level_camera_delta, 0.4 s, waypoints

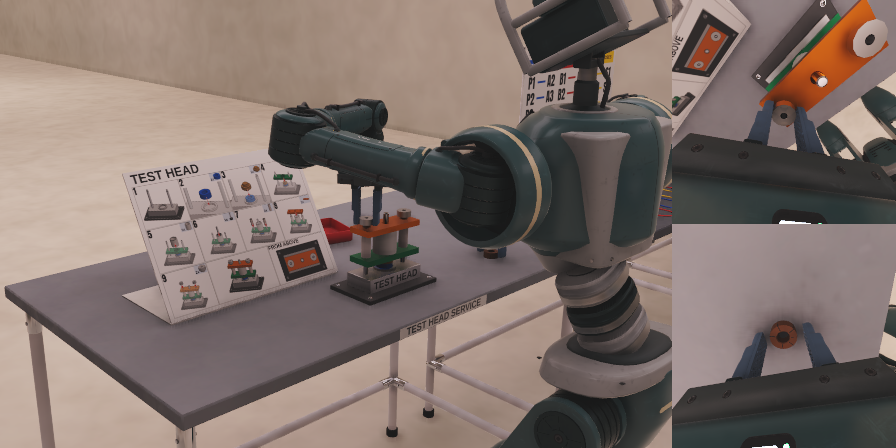R 365 609 1768, 0 100 0, 67 0 -74, 49. L 63 468 1547, 0 100 0, 96 0 -27, 28. Base. Camera 628, 0 30 95, 100 0 0

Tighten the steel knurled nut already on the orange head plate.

R500501501 L501502500500612500472 B500500500
